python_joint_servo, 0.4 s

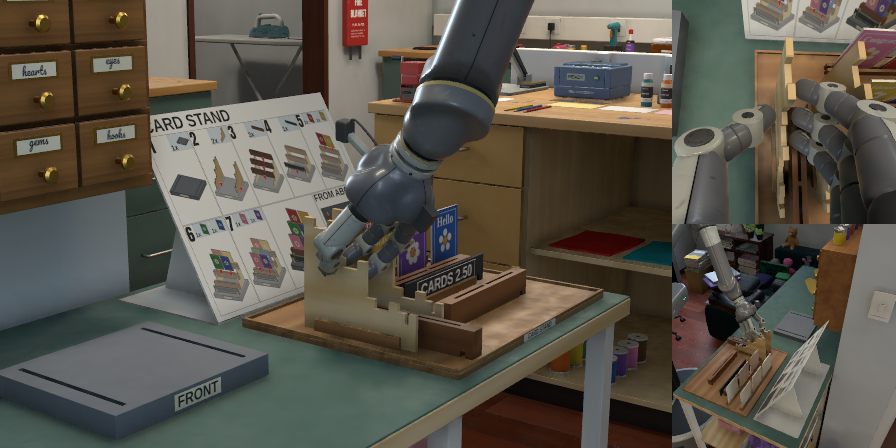R joints -57 41 -49 136 10 -15 131, 573 -13 112, 57 -32 -76, -39 -92 9, 15, tips 0 -20 176, 30 18 178, 0 18 178, -30 18 178. Torso joints 761. Base. Camera 174 1230 448, 30 -93 -22, -95 -31 0
arm.servo_j([-1.002, 0.709, -0.862, 2.374, 0.181, -0.255, 2.289])
arm.gripper.move(0.015)
arm.move_thumb(0.000, -0.020, 0.176)
arm.move_index(0.030, 0.018, 0.178)
arm.move_middle(0.000, 0.018, 0.178)
arm.move_ring(-0.030, 0.018, 0.178)
torso.move(0.761)
base.move(0.000, 0.000, 0.000)

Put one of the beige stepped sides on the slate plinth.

arm.servo_j([-0.989, 0.727, -0.847, 2.373, 0.155, -0.276, 2.334])
arm.gripper.move(0.013)
arm.move_thumb(0.000, -0.018, 0.176)
arm.move_index(0.030, 0.016, 0.178)
arm.move_middle(0.000, 0.016, 0.178)
arm.move_ring(-0.030, 0.016, 0.178)
